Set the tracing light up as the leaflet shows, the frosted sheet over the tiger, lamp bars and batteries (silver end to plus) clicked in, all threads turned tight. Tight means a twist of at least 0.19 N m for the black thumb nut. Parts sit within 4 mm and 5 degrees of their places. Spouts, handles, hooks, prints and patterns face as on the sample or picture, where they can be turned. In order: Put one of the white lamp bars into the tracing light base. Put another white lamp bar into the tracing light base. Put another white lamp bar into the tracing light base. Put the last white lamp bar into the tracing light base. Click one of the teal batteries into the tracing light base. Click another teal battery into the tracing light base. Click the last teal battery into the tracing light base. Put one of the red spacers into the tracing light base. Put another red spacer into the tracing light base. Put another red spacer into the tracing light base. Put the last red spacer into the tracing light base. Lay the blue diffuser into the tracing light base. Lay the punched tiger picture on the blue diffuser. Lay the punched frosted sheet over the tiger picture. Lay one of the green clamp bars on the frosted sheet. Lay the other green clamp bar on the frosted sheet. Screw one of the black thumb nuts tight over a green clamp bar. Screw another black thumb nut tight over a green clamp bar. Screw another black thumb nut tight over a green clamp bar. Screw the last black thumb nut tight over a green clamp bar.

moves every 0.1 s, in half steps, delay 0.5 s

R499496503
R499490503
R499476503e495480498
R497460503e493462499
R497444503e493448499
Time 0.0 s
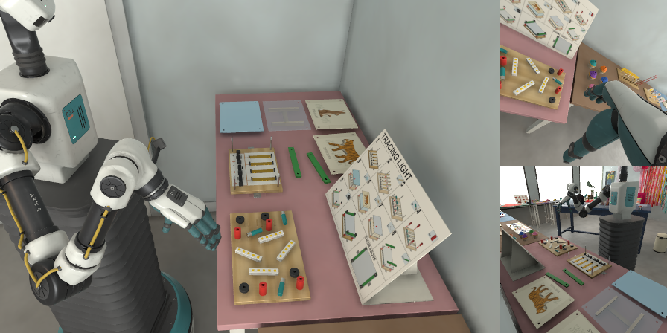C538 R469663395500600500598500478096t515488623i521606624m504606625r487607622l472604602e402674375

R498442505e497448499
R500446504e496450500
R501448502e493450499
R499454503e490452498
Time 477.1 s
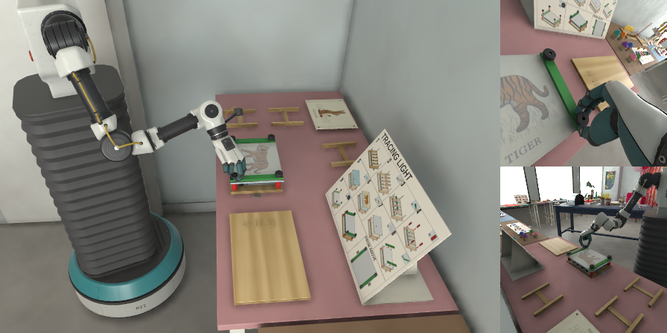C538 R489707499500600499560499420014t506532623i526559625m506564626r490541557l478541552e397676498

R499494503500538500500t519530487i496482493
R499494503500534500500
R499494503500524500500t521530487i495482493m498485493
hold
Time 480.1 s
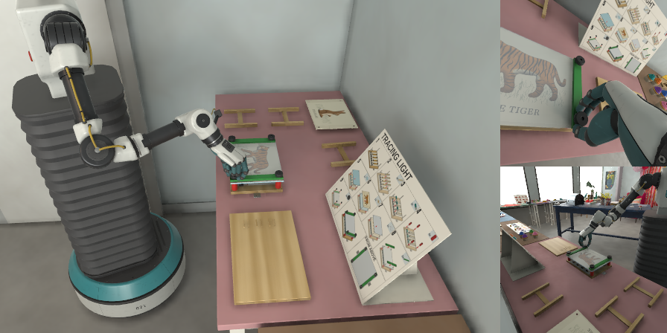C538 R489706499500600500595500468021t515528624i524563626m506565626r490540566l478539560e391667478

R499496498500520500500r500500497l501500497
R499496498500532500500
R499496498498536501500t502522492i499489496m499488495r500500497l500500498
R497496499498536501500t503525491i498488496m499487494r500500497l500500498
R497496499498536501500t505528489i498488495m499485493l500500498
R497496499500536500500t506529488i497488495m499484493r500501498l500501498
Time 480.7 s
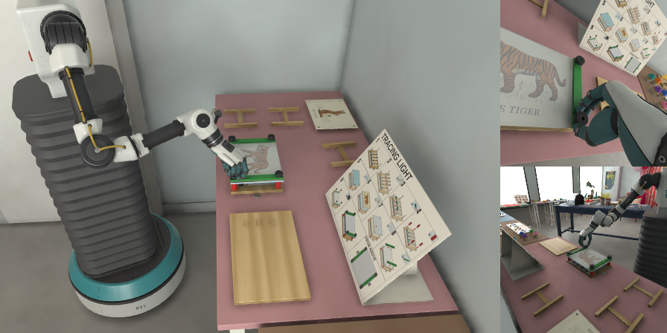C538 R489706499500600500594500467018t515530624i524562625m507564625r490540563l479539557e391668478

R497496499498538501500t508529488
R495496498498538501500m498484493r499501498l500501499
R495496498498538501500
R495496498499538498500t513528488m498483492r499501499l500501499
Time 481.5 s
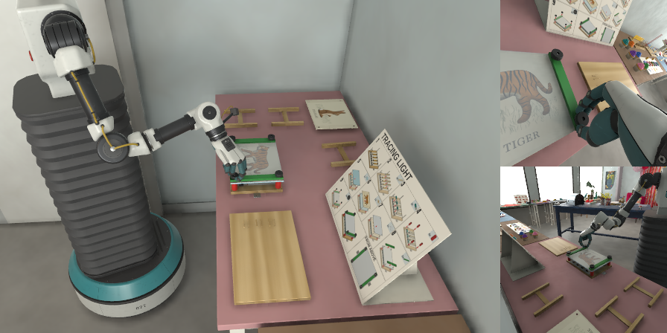C538 R490707499499600500570500428015t509531623i524560624m507564625r490541557l479540552e396675495

R492494497498540501500
R492494497500540500500t522528488m498481491
R490496496500540500500
R490496496499534503500
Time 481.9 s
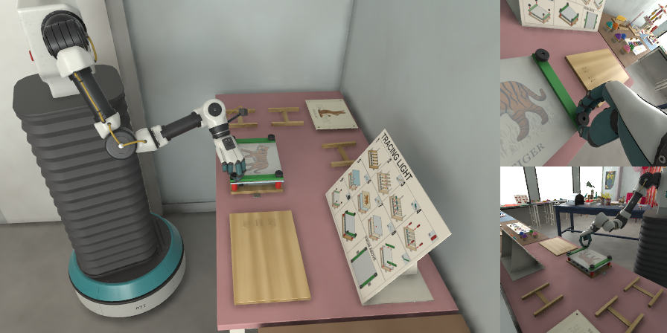C538 R490707499500600500549500413014t506532623i525558624m507565625r490542556l478541551e401676504

Rt499526489i497491496m499480492
Rt492514494
Rt492509497i498491497
Ri498490497
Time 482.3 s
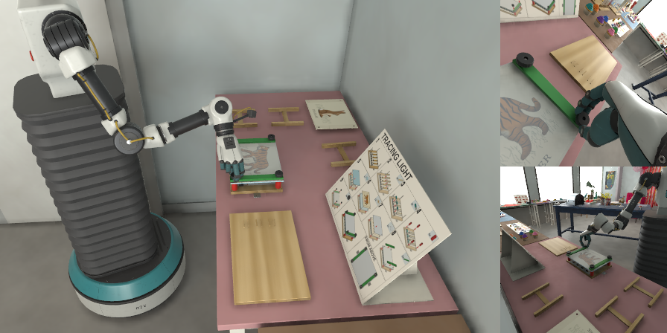C538 R490706499501600500526500403015t513532623i525557624m507566626r490543556l478542551e406676509

Rt494508497m500486494
R487496505501494502500t493497501i499499499m501495497r500499502l500499501
R487496505501486502500t489474507i501516502m501513501r500499503l501498506
Rt487458507i503528501m501523501r500498508l501498505
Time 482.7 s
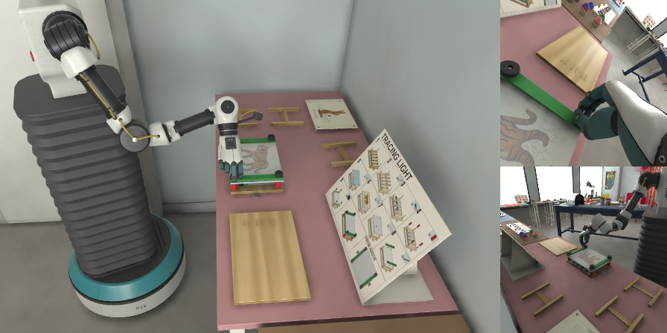C538 R491706498500600499515499401000t527550617i523555623m505560624r490543556l478542551e408675511

R487494505t486453507i502524501m500526501r500499505
R483488507501502502500t484451503i499516499m500516499l500500502
R489466505497502499500t492478498m500506499r500500502l500500502
R486450508495490498500t498497500
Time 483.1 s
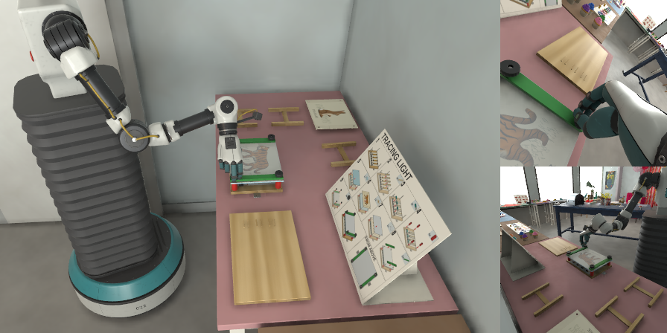C538 R490706498500600499519499402000t529551617i523560625m506562625r490542558l478540552e407675510

R477448512490474498500t501507501r500500502l500500502
R465444519488464496500t502507501r500500502
R458438524485464495500
R452430526484470493500l501500501
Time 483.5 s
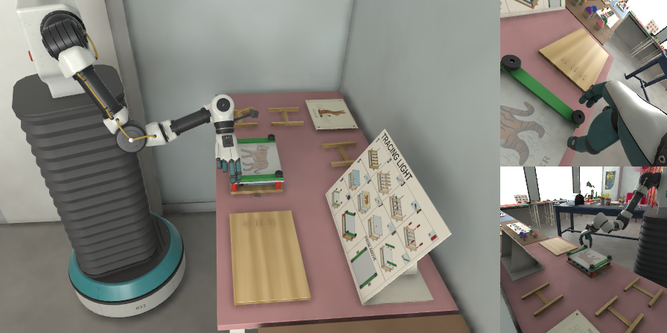C538 R488704499500600499520499402068t514502624i524585625m506586625r490541563l478539556e406675510

R450426525484478493500
R453432524486488493500
R463448520489498494500
R477470514
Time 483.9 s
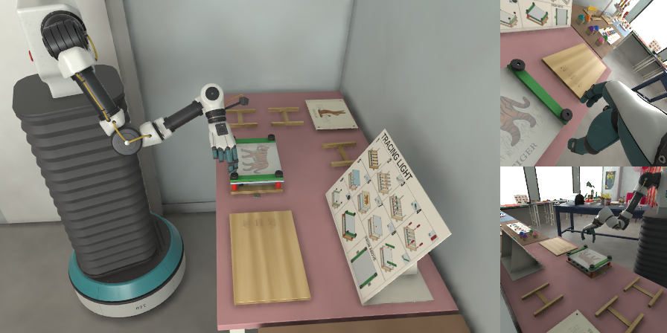C538 R483693501503600491539491408065t515506624i523586625m506587625r490541565l478539559e400678508

hold
R499496503498500501500
hold
hold
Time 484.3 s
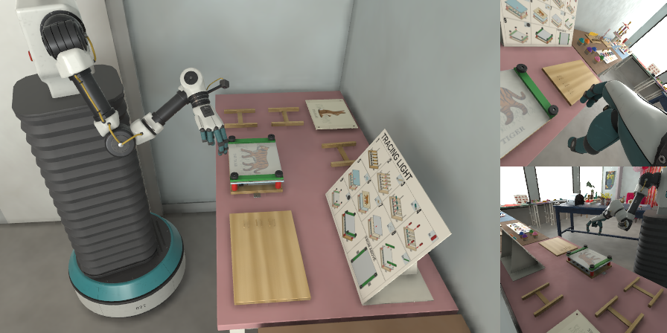C538 R474680505509598483547480414065t515507624i523586625m506587625r490541566l479539559e395681513

hold
hold
hold
R497498503
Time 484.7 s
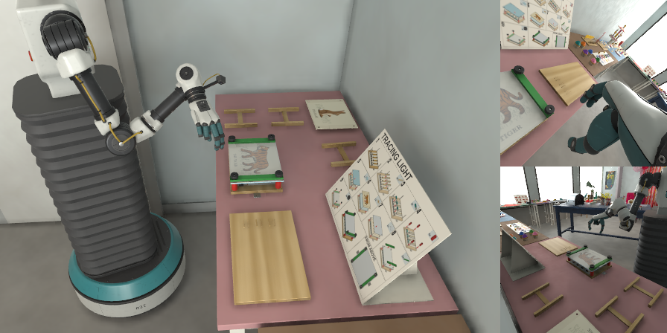C538 R473679506510598481546479414065t515507624i523586625m506587625r490541566l479539559e395681515

hold
hold
R499496503
hold
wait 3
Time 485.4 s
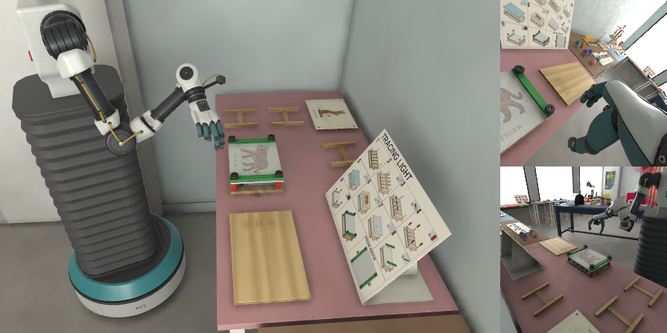C538 R473679506509598481546479414065t515507624i523586625m506587625r490541566l479539559e395681515

hold
hold
hold
hold
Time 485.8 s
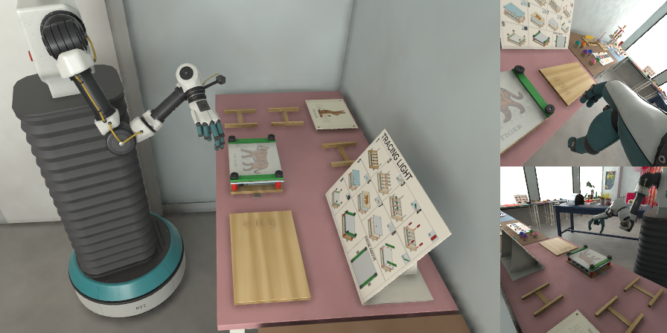C538 R473679506509598481546479414065t515507624i523586625m506587625r490541566l479539559e395681515

hold
hold
hold
hold
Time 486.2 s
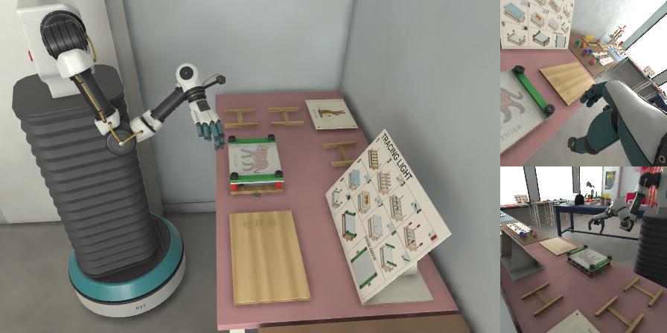C538 R473679506509598481546479414065t515507624i523586625m506587625r490541566l479539559e395681515

done
